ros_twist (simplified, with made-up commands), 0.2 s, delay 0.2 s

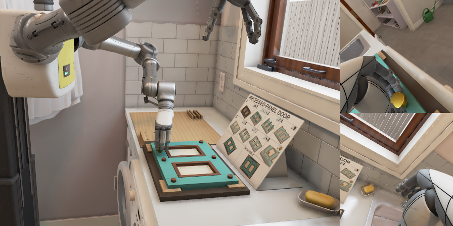R 627 -316 527, 0 0 -100, 99 -11 0, 104, tips 9 -10 133, 25 112 135, 7 113 135, -11 113 131. L 472 38 74, 1 1 -100, 7 100 1, 26, tips 15 -30 134, 25 -71 136, 7 -72 136, -12 -65 132. Base. Camera 424 -1146 560, 7 96 -28, 100 -6 5

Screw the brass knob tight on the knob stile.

right_twist: {linear: {x: 0.000, y: 0.000, z: 0.000}, angular: {x: 0.00, y: 0.00, z: 0.00}}
right_gripper: {position: 0.104}
right_thumb: {thumb_x: 0.000, thumb_y: 0.000, thumb_z: 0.000}
right_index: {index_x: 0.000, index_y: 0.000, index_z: 0.000}
right_middle: {middle_x: 0.000, middle_y: 0.000, middle_z: 0.000}
right_ring: {ring_x: 0.000, ring_y: 0.000, ring_z: 0.000}
left_twist: {linear: {x: -0.002, y: -0.005, z: 0.002}, angular: {x: -0.02, y: 0.00, z: -1.94}}
left_gripper: {position: 0.011}
left_thumb: {thumb_x: 0.000, thumb_y: 0.000, thumb_z: 0.000}
left_index: {index_x: 0.000, index_y: 0.000, index_z: 0.000}
left_middle: {middle_x: 0.000, middle_y: 0.000, middle_z: 0.000}
left_ring: {ring_x: 0.000, ring_y: 0.000, ring_z: 0.000}
cmd_vel: {linear: {x: 0.000, y: 0.000}, angular: {z: 0.00}}
